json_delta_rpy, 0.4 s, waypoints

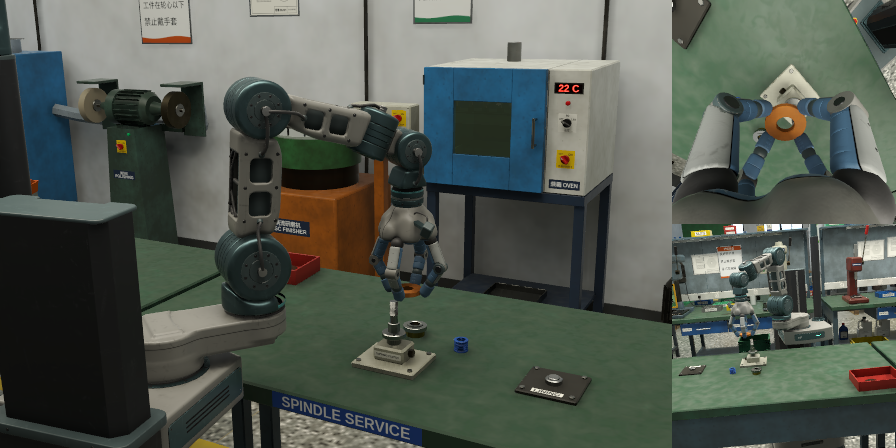R 380 -334 162, 1 0 -100, 12 99 0, 50, tips 0 -34 157, 37 0 157, 0 35 157, -32 0 157. Base. Camera -1013 -762 678, 89 37 -26, 37 -93 -2

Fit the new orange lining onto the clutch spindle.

{"arm": {"position": {"x": 0.7, "y": 27.5, "z": -13.2}, "rotation": {"roll": 0.5, "pitch": 0.3, "yaw": 0.0}, "grip": 0.22, "thumb": {"thumb_x": 0.0, "thumb_y": 9.8, "thumb_z": -3.2}, "index": {"index_x": -15.1, "index_y": 0.0, "index_z": -4.6}, "middle": {"middle_x": 0.0, "middle_y": -16.0, "middle_z": -5.5}, "ring": {"ring_x": 15.7, "ring_y": 0.0, "ring_z": -6.4}}}
